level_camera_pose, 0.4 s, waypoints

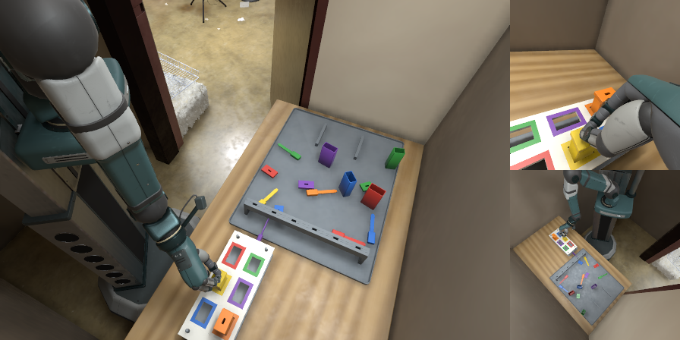R -89 709 208, 41 91 10, 23 0 -97, 0, tips 19 43 122, 17 51 123, 6 44 70. Base. Camera 828, 0 81 58, 100 0 0
R478677302541591510523500403000t500500500i500500500m500500500 B500500500

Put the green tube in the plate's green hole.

R478677302541591510524500403000t497495502i499506503m500500504
